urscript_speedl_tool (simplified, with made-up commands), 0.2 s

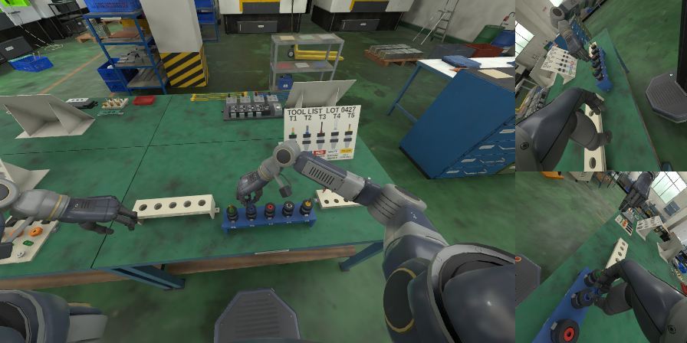R -25 545 317, 0 100 0, -98 0 -17, 9, tips 15 34 124, 24 57 125, 6 59 125, -10 43 56, -22 42 51. L -399 488 195, 0 100 0, -94 0 -34, 40, tips 15 -19 124, 24 -74 125, 7 -74 125, -10 -40 66, -21 -39 60. Base. Camera 744, 0 77 64, 100 0 0

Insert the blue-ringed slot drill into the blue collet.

right: speedl(in_tool([-0.004, -0.003, 0.024, 0.00, 0.00, 0.00]), a=5)
right: rq_move(255)
right: set_thumb([0.000, 0.000, 0.000])
right: set_index([0.000, 0.000, 0.000])
right: set_middle([0.000, 0.000, 0.000])
right: set_ring([0.000, 0.000, 0.000])
right: set_little([0.000, 0.000, 0.000])
left: speedl(in_tool([0.000, 0.000, 0.000, 0.00, 0.00, 0.00]), a=5)
left: rq_move(148)
left: set_thumb([0.000, 0.000, 0.000])
left: set_index([0.000, 0.000, 0.000])
left: set_middle([0.000, 0.000, 0.000])
left: set_ring([0.000, 0.000, 0.000])
left: set_little([0.000, 0.000, 0.000])
set_base([0.000, 0.000, 0.00])
